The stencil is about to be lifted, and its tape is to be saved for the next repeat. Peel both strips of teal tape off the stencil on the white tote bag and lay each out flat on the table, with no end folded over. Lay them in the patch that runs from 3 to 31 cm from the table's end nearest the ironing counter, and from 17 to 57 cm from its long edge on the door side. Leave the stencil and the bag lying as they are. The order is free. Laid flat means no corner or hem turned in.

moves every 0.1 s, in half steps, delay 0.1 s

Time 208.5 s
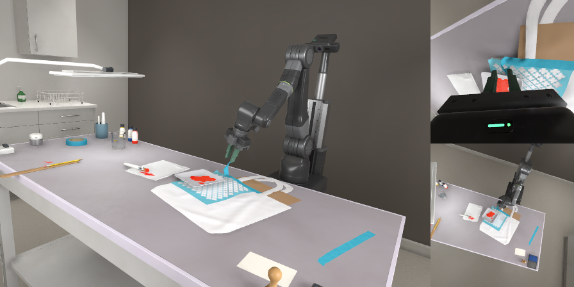C514 R522592555476594525564535432022e591476581

R502498501503500503500
R502500501503500503500
hold
R500500500503500503500
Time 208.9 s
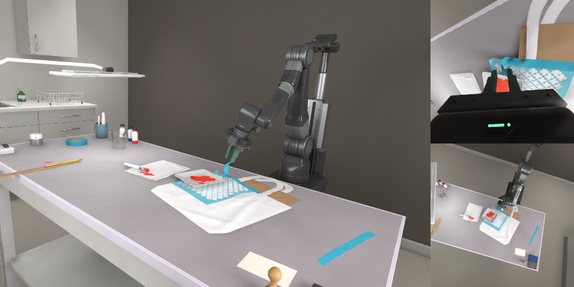C514 R522592555475593527564537433022e591476580

hold
R500500500503500503500
R501498502503500503500
R501498502503500503500
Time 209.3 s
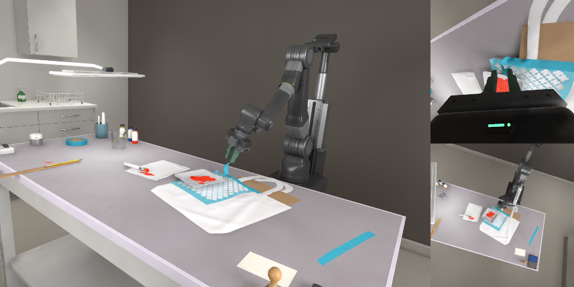C514 R522592555473592530563540434022e591477580

R501500502503500503500
R500500500501500502500
hold
hold
